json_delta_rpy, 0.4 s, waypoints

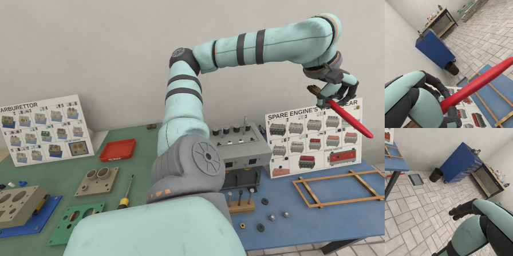R 455 -327 1073, 0 0 -100, 98 21 0, 81, tips 13 -10 103, 18 89 104, 3 90 105. L 468 347 1108, 4 -6 -100, -100 5 -4, 4, tips 14 -27 90, 17 -49 90, 5 -38 52. Base. Head 80 39. Camera 82 84 1364, 5 77 -64, 97 -18 -14

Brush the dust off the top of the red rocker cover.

{"right": {"position": {"x": 0.0, "y": 1.0, "z": 0.3}, "thumb": {"thumb_x": -0.1, "thumb_y": 0.1, "thumb_z": 0.0}, "index": {"index_x": 0.0, "index_y": -0.1, "index_z": 0.1}, "middle": {"middle_x": 0.0, "middle_y": -0.2, "middle_z": 0.0}}, "left": {"position": {"x": 29.9, "y": 54.0, "z": -19.5}, "rotation": {"roll": -11.3, "pitch": -4.0, "yaw": 21.0}, "grip": 0.00, "thumb": {"thumb_x": 4.2, "thumb_y": -19.0, "thumb_z": -11.9}, "index": {"index_x": 2.6, "index_y": 17.0, "index_z": -10.9}, "middle": {"middle_x": 0.0, "middle_y": 0.0, "middle_z": -0.1}}, "base": {"forward": -0.2, "left": 0.3, "turn_left": -0.1}}
